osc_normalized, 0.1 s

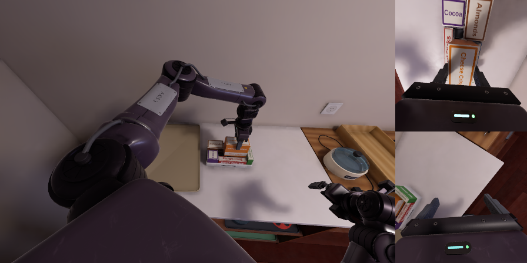R 556 -126 198, 43 12 -90, -7 -98 -17, 110. L 574 263 146, 0 0 -100, 72 69 0, 56. Base. Head 47 47. Camera 111 60 733, 46 50 -74, 73 -68 0

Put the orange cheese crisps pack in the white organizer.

[0.000, 0.000, 0.000, 0.000, 0.000, 0.000, -1.00, 0.001, -0.002, -0.017, 0.000, 0.000, 0.000, 0.09, 0.000, 0.000, 0.000, 0.000, 0.000]
